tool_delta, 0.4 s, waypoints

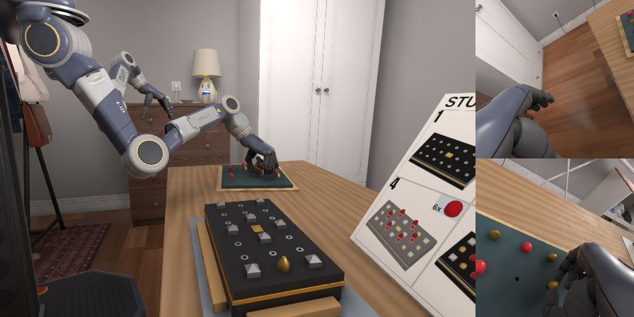R 78 224 804, 0 100 0, 97 0 -23, 3, tips 18 33 106, 18 59 108, 7 44 70, -9 40 62, -21 40 56. L -335 54 1105, 1 100 -1, -85 0 -52, 96, tips 15 12 123, 21 -106 124, 4 -106 125, -13 -107 122, -28 -104 102. Base. Camera 248, 0 21 98, 100 0 0

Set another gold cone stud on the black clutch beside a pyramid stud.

R439517469499500501497t500501499i500496499m500500497r499501497l500501498 L500500500500500500500 B500500500
